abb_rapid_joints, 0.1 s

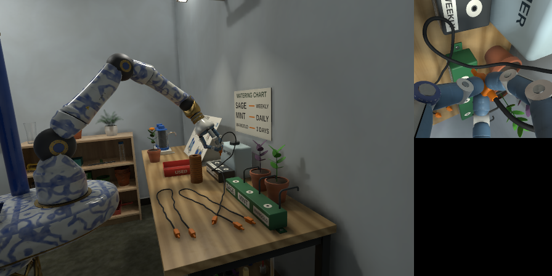R joints -6 37 2 85 -45 52 84, 655 -61 162, 29 -51 -81, 55 -61 58, 6, tips 0 -8 143, 12 5 145, -12 5 145. Torso joints 522. Base. Camera 37 -853 384, 57 81 -17, 81 -58 -5
MoveAbsJ [-5.6,37.3,2.4,85.2,-45.4,51.9,84.5], vmax, fine, tool0;
g_MoveTo 6.3;
Set_thumb [0.0,-7.9,143.0];
Set_index [11.9,4.5,145.0];
Set_middle [-11.9,4.6,144.7];
Set_torso [522.3];
Set_base [0.0,0.0,0.0];

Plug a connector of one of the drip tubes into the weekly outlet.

MoveAbsJ [-7.7,44.8,1.2,78.0,-45.1,50.4,91.0], vmax, fine, tool0;
g_MoveTo 2.3;
Set_thumb [0.0,-4.5,140.8];
Set_index [-12.1,0.5,131.0];
Set_middle [11.1,-0.3,131.7];
Set_base [-0.1,0.0,0.0];
